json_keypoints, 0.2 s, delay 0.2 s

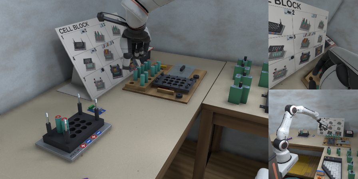R 720 -249 114, 10 7 -99, 51 -86 -1, 6, tips 24 47 155, 25 87 157, 9 62 105, -14 57 94, -30 56 85. Base. Camera 173 497 469, 51 -74 -44, -83 -56 0
{"arm": {"points": [708.4, -256.6, 232.9, 713.5, -237.3, 113.9, 726.9, -259.7, 113.7], "thumb": [24.0, 47.0, 154.8], "index": [24.9, 87.0, 156.7], "middle": [9.1, 61.8, 105.2], "ring": [-13.9, 56.8, 93.7], "little": [-30.0, 55.8, 85.0]}, "base": [0.0, 0.0, 0.000]}

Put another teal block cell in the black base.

{"arm": {"points": [720.1, -338.9, 213.4, 725.0, -321.0, 94.2, 739.2, -342.7, 94.3], "thumb": [24.0, 46.8, 154.8], "index": [24.9, 86.8, 156.2], "middle": [9.0, 62.0, 105.6], "ring": [-14.0, 56.8, 93.9], "little": [-29.6, 55.8, 85.0]}}
